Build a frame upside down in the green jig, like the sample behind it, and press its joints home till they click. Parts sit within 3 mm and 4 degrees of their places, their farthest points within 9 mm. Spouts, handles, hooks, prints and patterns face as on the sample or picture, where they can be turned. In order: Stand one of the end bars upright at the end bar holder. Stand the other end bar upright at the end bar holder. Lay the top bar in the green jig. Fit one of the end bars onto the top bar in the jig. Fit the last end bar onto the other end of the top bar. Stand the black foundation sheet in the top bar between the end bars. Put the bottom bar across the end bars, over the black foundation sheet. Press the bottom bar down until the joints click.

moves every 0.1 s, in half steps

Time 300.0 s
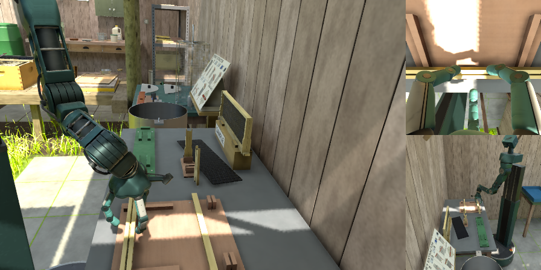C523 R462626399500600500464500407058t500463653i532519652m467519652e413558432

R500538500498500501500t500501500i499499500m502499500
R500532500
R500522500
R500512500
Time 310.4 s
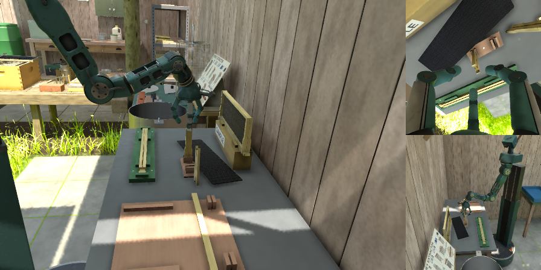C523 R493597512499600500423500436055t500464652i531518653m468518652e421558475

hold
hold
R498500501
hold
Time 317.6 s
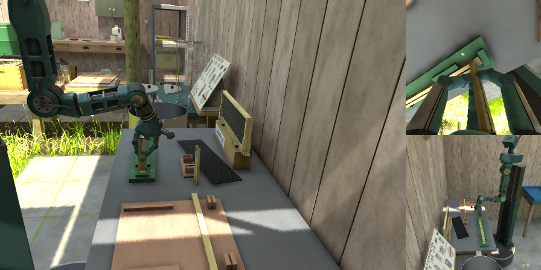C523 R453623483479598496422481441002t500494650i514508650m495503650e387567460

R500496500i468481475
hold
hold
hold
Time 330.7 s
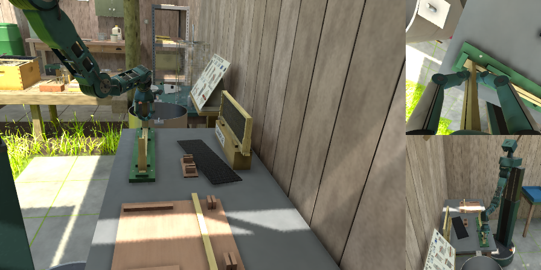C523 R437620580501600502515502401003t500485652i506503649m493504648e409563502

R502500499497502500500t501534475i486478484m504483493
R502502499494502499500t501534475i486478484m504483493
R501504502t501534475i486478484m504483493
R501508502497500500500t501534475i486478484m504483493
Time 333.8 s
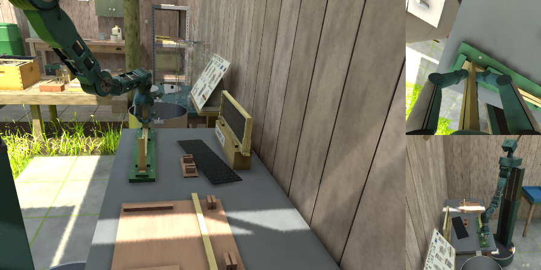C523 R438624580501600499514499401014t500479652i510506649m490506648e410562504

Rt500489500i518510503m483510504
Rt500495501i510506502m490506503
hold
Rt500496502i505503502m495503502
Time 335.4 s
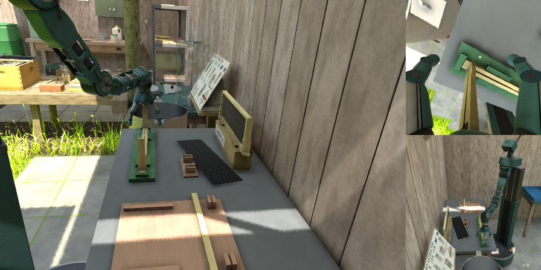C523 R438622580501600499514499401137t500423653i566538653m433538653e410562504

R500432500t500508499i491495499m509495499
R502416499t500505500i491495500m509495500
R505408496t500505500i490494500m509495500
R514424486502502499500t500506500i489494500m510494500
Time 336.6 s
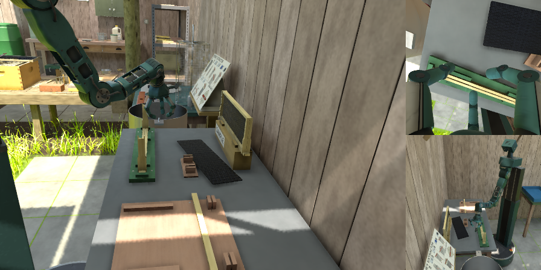C523 R463610557512599505503505400059t500453652i528516639m470517641e413568489

R572546436507508489500t500512488i497498497m503498495
R570546434505508491500t500512487i498499499m502499499
R572546433505510491500t500510494i498499499m502499499
R572546433505510491500t500506501i491495495m510494495
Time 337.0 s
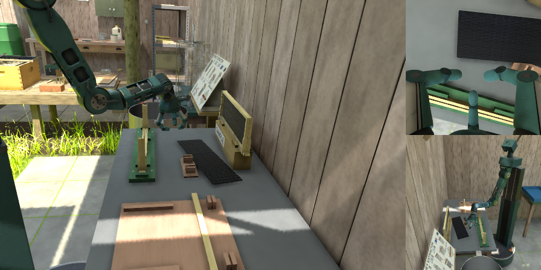C523 R478620543519598509497510401043t500469638i525515636m475515637e414570481

R572546436505508491500t500495504i499499500m501500500
R565540441505508491500t500499497
R556534449505508491500t500501495
R541526461t500504496
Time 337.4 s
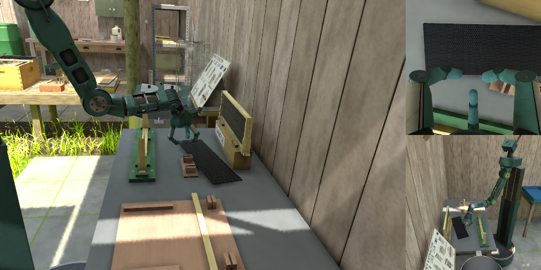C523 R493629530526596512492514401040t500469638i524514636m476514636e418570476

R527518476502504496500t500503498i494497497m506496497
R514508489i501500500m499500500
hold
hold
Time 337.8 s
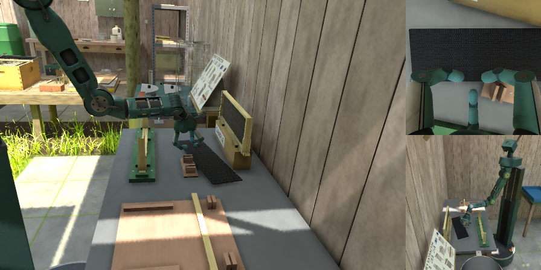C523 R497631527528595512490515402037t500472636i523513635m477513636e419569475

Rt500500501
hold
hold
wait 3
R500512500
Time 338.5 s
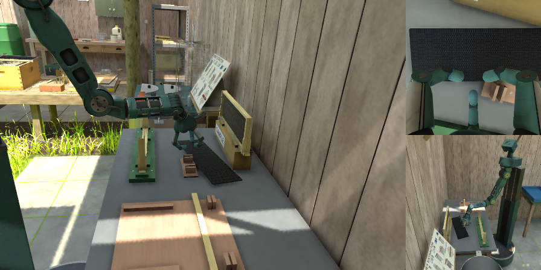C523 R497631527528595512490515402040t500472637i524514636m475514636e419569475

R500524500
R501534502
R501538502
R500532503
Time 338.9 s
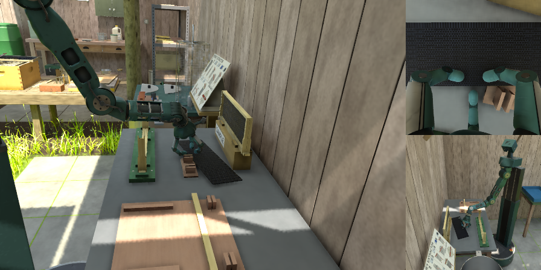C523 R497639527528595512490515402040t500472637i524514636m475514636e421569476

R498522501502498499500
R500514500
R502508499500500500500
R502508499
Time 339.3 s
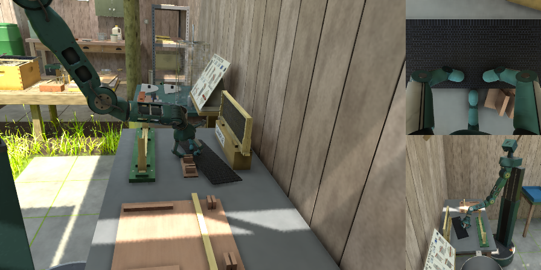C523 R497641528528595512491516402040t500472637i524514636m476514636e422568477

Rm500500501
hold
hold
R500504500
R502502499
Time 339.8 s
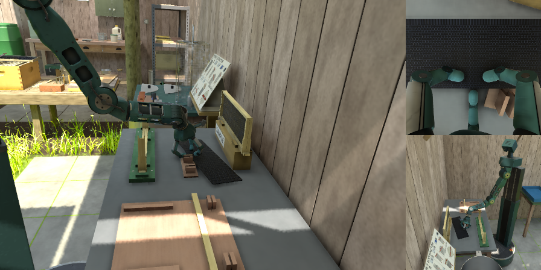C523 R497641528527595512491515402039t500472637i524514636m476514636e422568477

R506502501500502500500m500500502
R511500501498506501500
R520500502498508504500
R524502504498510507500
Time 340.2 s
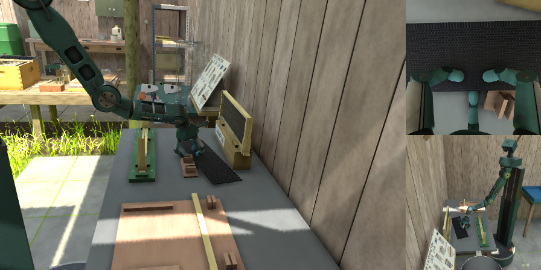C523 R499641528525596510486514402040t500472637i524514636m476514637e425566478

R524502504498512507500
R523502502496512508500m500500499
R520504502496512511500
R517504502498510510500
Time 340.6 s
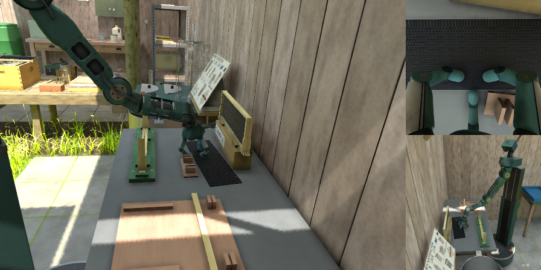C523 R504641528519598506476510403040t500472637i524514636m476514637e433561482

R517504502498510510500
R518502500498512507500
R518500500498512504500
R514500501498512501500
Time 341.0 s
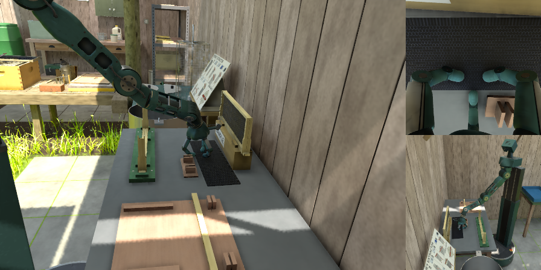C523 R507642528515599503468507406040t500472637i524514636m475514637e440554485

R508498501500508500500
R503496500502504499500
R499496498
R496496498
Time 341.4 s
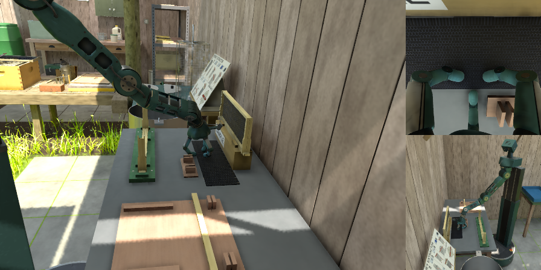C523 R508641528515599503465508407040t500472637i524514636m475514637e440554485

hold
hold
hold
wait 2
R500498500
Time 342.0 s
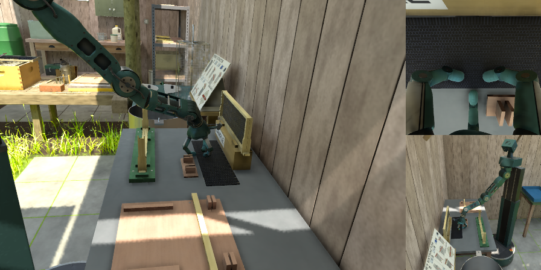C523 R507641528515599503465508407040t500472637i524514636m475514637e439555485

Re493516498
R500498500e485534494
Re484546493
Re485546494
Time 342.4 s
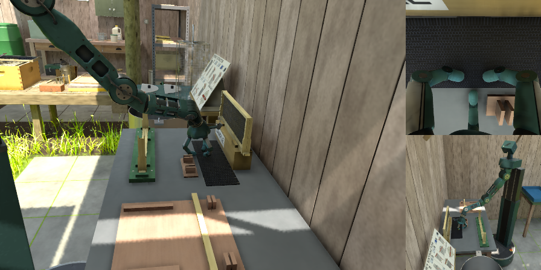C523 R508640528515599503465508407040t500472637i524514636m475514637e437561484

R500500500e488542495
Re492534496
R500502500
hold
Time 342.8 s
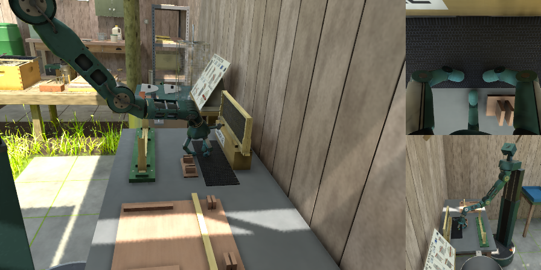C523 R507641528515599503465508407040t500472637i524514636m475514637e435568483

hold
hold
hold
R500502500498500504500
R500504500498502507500
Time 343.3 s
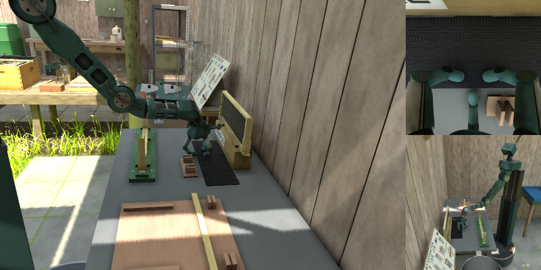C523 R507641528514599502465507407040t500472637i524514636m475514637e436567483

R499506498498502507500e514494504
R499508498498500507500
R500508500
R500506500
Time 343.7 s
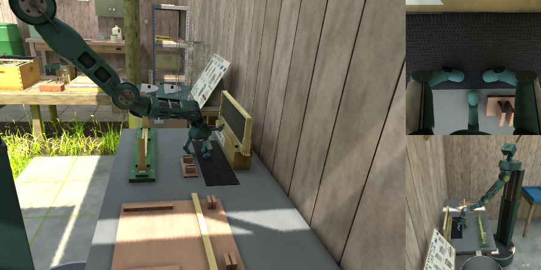C523 R507642528510600501464504407040t500472637i524514636m475514637e439565484

hold
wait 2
Rt500499499
R503500500
R507500502
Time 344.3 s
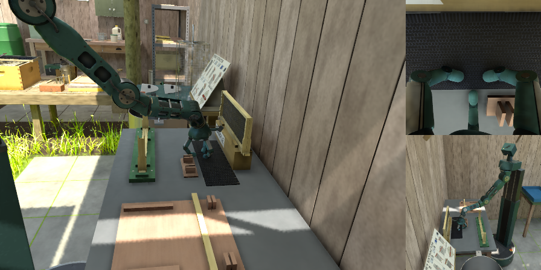C523 R508642528509600501464504407040t500471636i524514636m476514636e439565484

R511500501m499500501
R513500503
R513500503m500500501
R511500501t500500501
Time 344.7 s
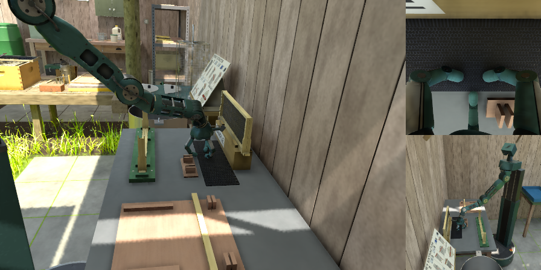C523 R509642528509600501464504407043t500471636i524514636m472516637e442562486

R511502501
Rm504498500
Rm506497499
Rm507496499
Rm508495498
Rm509495498
Rm510494498
Rm510494497
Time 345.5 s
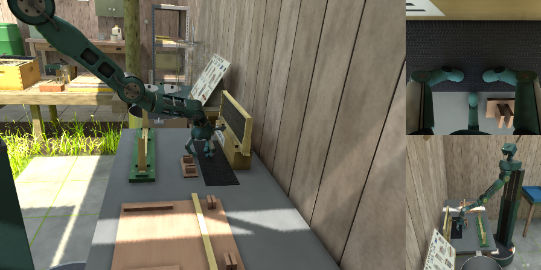C523 R510642528508600501464504407043t500471637i524514636m471517638e443560486

R506502501m511494497
R504500502
R503496500502500493500m511494496
R503488500501500489500m511494496
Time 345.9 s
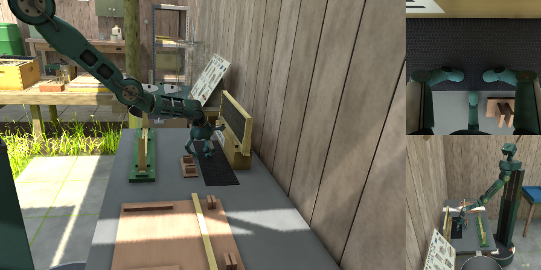C523 R509642528510600502464505407042t500471637i524514636m473515638e441563485

R503478500502500483500m511494495
R506470501503500479500
R508464501505500475500
R511460501506500472500m510494494
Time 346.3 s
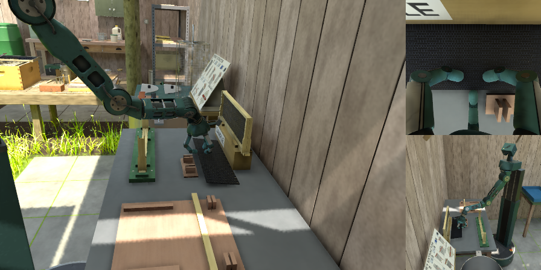C523 R509637528521598503465510407041t500471637i524514636m475514638e431571482

R514460501504500471500
R515460503503500469500
R518460503505500468500m508495496
R521464503505502468500
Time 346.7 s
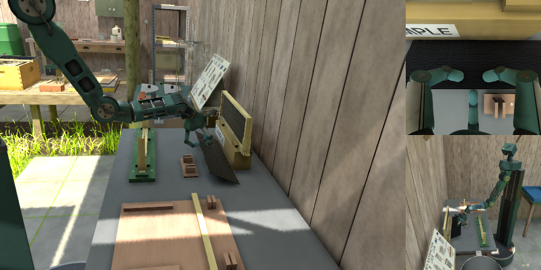C523 R510627529543590507469522407037t500471637i524514636m480512633e422577478

R521466503505502468500m504498500
R518468503504500471500m501500503
R518470503504500471500m498501504
R518470503505500468500m496502505
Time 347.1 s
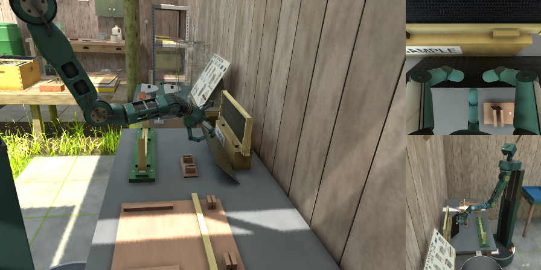C523 R515620529561578509474531409034t500471637i524514636m483510632e417579476

R518470503505498468500m494503505
R519472505504498471500m494504505
R524474504504500471500m494504504
R524478504504500471500m494503503
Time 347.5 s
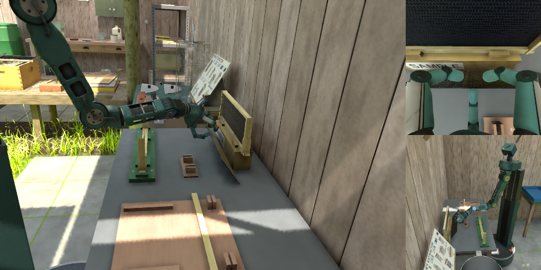C523 R520613530577562512483539410038t500471637i524514636m479512636e414580475

R522484505506500472500
R521486503504500473500m495503502
R518488500502500480500m498501500
R513492500501500486500m501500499
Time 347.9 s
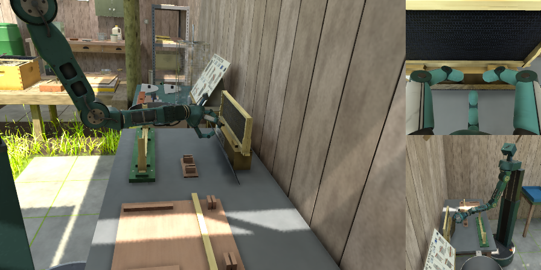C523 R524609531587547514490544411042t500471637i524514636m474515638e415580476

hold
Rm502499499
hold
R501498502
